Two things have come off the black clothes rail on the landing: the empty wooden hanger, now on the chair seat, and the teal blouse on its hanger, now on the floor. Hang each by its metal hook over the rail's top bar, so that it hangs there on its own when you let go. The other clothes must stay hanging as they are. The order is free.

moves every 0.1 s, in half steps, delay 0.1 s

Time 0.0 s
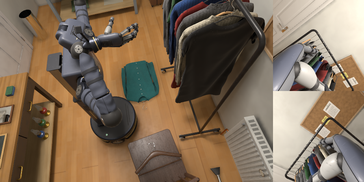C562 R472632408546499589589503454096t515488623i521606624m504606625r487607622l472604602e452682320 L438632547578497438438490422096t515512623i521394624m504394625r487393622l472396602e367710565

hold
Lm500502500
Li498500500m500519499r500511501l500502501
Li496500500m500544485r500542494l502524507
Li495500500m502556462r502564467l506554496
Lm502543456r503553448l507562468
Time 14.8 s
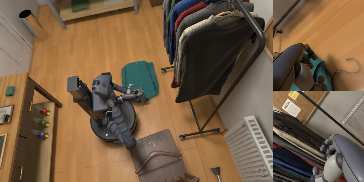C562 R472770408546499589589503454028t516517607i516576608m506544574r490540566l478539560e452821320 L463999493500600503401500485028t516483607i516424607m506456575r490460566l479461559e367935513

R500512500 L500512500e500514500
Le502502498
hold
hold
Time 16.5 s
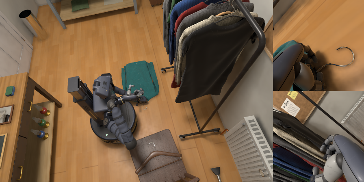C562 R472772408546499589589503454028t516517607i516576608m506544574r490540566l478539560e452822320 L463999494500600503401500487015t517475606i517433608m506456574r490460566l479461559e375941504

hold
hold
hold
L500502502
L500504500
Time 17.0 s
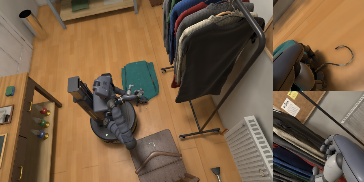C562 R472772408546499589589503454028t516517607i516576608m506544574r490540566l478539560e452822320 L463999493500600503401500487015t518474606i517432608m506456574r490460566l479461559e375941504

L502506500
L502506500
L500508500
L500508500
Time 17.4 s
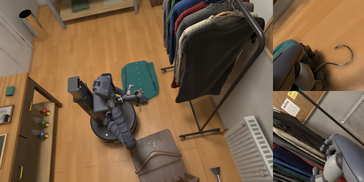C562 R472772408546499589589503454028t516517607i516576608m506544574r490540566l478539560e452823320 L463999494500600503401500487015t518474606i517432608m506456574r490460566l479461559e376941503

L500508500
L500506500
L500508500
L500508500
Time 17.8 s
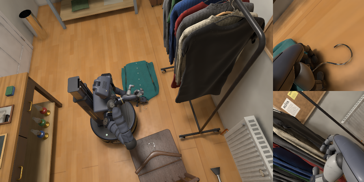C562 R472772408546499589589503454028t516517607i516576608m506544574r490540566l478539560e452822320 L463999494500600503401500487015t518475606i517432607m506456574r490460566l479461559e377941502

hold
Lt499500501
Li499498502
hold
Lt499501501
Lt500495501i500504502
Li500504501
L496508500
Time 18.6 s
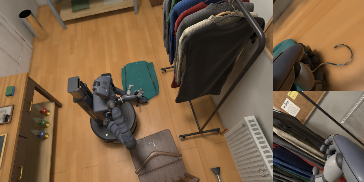C562 R472772408546499589589503454028t516517607i516576608m506544574r490540566l478539560e452823320 L464999494500600503401501487013t517473607i517434607m506456574r490460566l479461559e377941502

Li501505501
Lt501498500
Lt500501500i500504501
Lt500503500i500504501
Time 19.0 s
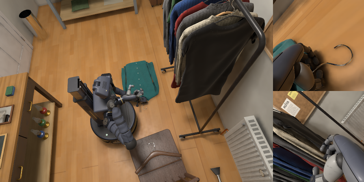C562 R472772408546499589589503454028t516517607i516576608m506544574r490540566l478539560e452823320 L464999494500600503401501487007t517471606i518440607m506457574r490460566l479461559e377941502

Li500504501
Li500504501
Li500504500
Li500505500
hold
Li500504501
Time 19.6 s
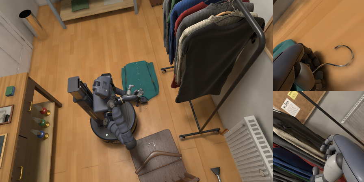C562 R472772408546499589589503454028t516517607i516576608m506544574r490540566l478539560e452823320 L464999494501600503401501487006t517472606i519445607m506457574r490460566l479461559e377941502

Li500504501
Li500502501
Lt501491497i501506496m500500499r500500499l500500499
Lt502483493i503513491m500500497r500500497l500500497
Lt503477489i504518487
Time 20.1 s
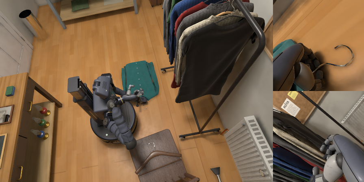C562 R472772408546499589589503454028t516517607i516576608m506544574r490540566l478539560e452823320 L463999494500600503401500487000t517466604i520451604m506457572r490460565l479461558e377941502

Li503514491m500500497r500500497
Lt502483492i503515491m500500497r500500497l501499498
L498504500t503482490i504516489m500500497l501499498
Lt503481489i504517487m500500497r500500497l501499498
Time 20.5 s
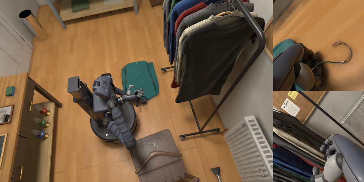C562 R472772408546499589589503454028t516517607i516576608m506544574r490540566l478539560e452822320 L463999494500600503401501487000t518463605i520453606m506456568r490460561l479460555e377941502

Lt503480488i504518486m500500497r500500497l500500498
L498492504496500502500t503479487m500500497l500500498
L501466512486498501500i505518485m500500497r500499497l500500498
L505438516476496500500t502482489i503512489m500499498l500499498
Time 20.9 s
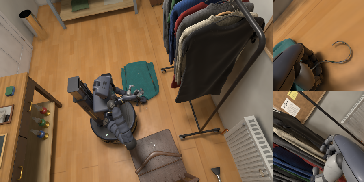C562 R472772408546499589589503454028t516517607i516576608m506544574r490540566l478539560e452823320 L464999495500600499401500486000t518462606i520453607m507456565r490460558l479460553e376940507

L503422518470494498500t503479485i505518483m500499498
L501418516466494499500r499499499
L501420516464492499500l500499499
L501424516464490499500r499498499
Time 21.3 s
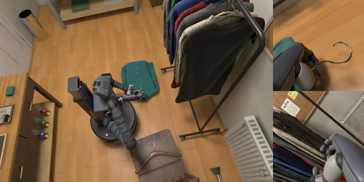C562 R472772408546499589589503454028t516517607i516576608m506544574r490540566l478539560e452823320 L464999497502597475402497482000t518462606i520453607m507455563r490458556l478459551e372932526

L501428514466490497500
L501430512466488497500
L501432512466488497500
L503432514466488497500
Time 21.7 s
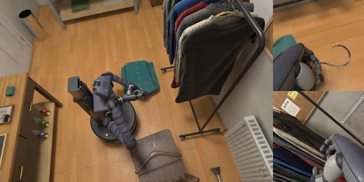C562 R472772408546499589589503454028t516517607i516576608m506544574r490540566l478539560e452823320 L464999499508587452404494474000t518462606i520453607m507455563r490457556l478458551e370922539

L503434512466488497500
L501434512466490497500
L499430512466490497500
L499426514468488496500
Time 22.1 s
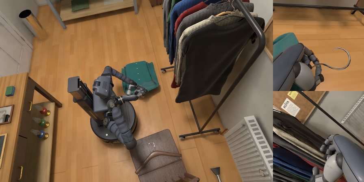C562 R472772408546499589589503454028t516517607i516576608m506544574r490540566l478539560e452823320 L465987501515572432406490468000t518462606i520453607m507455563r490457556l478458551e372908552

L497422512466488499500
L497418514466490499500
R500500500 L494414521468490500500
L491414519468490500500
